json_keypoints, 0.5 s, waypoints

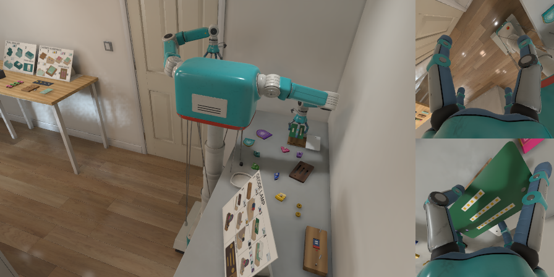R 360 -466 83, 0 1 -100, 0 -100 -1, 86, tips 0 -52 123, 91 0 113, 0 48 123, -87 0 116. L 423 176 439, 0 0 -100, 0 -100 0, 126, tips 0 73 123, 73 0 123, 0 -73 123, -73 0 123. Base. Camera -1279 -406 1058, 77 27 -57, 35 -94 2
{"right": {"points": [359.8, -467.4, 202.8, 360.5, -413.0, 83.4, 360.0, -519.4, 82.3], "thumb": [0.0, -51.7, 123.3], "index": [91.1, 0.0, 113.0], "middle": [0.0, 48.1, 123.1], "ring": [-87.4, 0.0, 115.8]}, "left": {"points": [423.3, 176.2, 558.7, 422.9, 102.9, 438.9, 423.3, 249.0, 438.6], "thumb": [0.0, 72.7, 123.1], "index": [72.8, 0.0, 123.1], "middle": [0.0, -72.8, 123.1], "ring": [-72.8, 0.0, 123.1]}, "base": [0.0, 0.0, 0.000]}

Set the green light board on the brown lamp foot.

{"right": {"points": [359.3, -467.7, 209.8, 360.4, -420.0, 90.5, 360.0, -511.5, 89.0], "thumb": [0.0, -47.7, 123.3], "index": [91.4, 0.0, 113.0], "middle": [0.0, 42.6, 123.0], "ring": [-90.6, 0.0, 113.1]}, "left": {"points": [423.6, 176.1, 558.6, 423.2, 102.9, 438.7, 423.6, 249.0, 438.5]}}
